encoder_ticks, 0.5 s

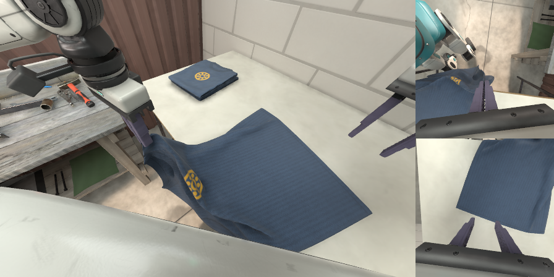R joints 113 66 -96 106 -77 102 -95, 421 -340 196, 0 0 -100, 71 71 0, 60. L joints 105 58 -83 130 110 -100 49, 321 216 185, -1 0 -100, 42 91 0, 3. Torso joints 312. Base. Head 12 53. Camera 145 15 472, 59 12 -80, 20 -98 0
3332,2796,954,3249,1172,3204,973,60,3243,2708,1109,3527,3298,907,2608,3,312,0,0,2048,2179,2649

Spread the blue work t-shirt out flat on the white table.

3332,2797,954,3250,1171,3203,973,60,3243,2709,1109,3529,3297,908,2610,1,312,-2,0,2048,2180,2648
